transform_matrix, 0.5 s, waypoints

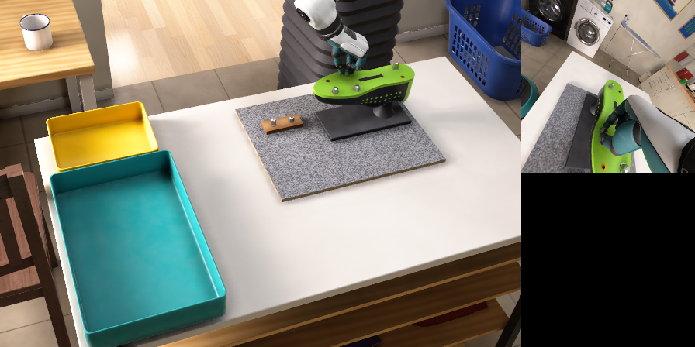R 533 -359 1011, -1 -1 -100, 39 92 -1, 1, tips 15 35 124, 16 57 125, 7 44 71, -10 40 63, -21 39 57. Base. Camera 1707 -1241 2097, -62 34 -71, 45 89 4
matrix: -0.919 0.394 -0.008 0.533 0.394 0.919 -0.006 -0.359 0.005 -0.009 -1.000 1.011; gripper: 0.001; thumb: 0.015 0.035 0.124; index: 0.016 0.057 0.125; middle: 0.007 0.044 0.071; ring: -0.010 0.040 0.063; little: -0.021 0.039 0.057
base: 0.000 0.000 0.000

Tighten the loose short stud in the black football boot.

matrix: -0.091 0.996 -0.005 0.533 0.996 0.091 0.004 -0.359 0.004 -0.005 -1.000 1.011; gripper: 0.000; thumb: 0.016 0.046 0.120; index: 0.018 0.047 0.121; middle: 0.007 0.044 0.066; ring: -0.010 0.040 0.059; little: -0.021 0.039 0.053
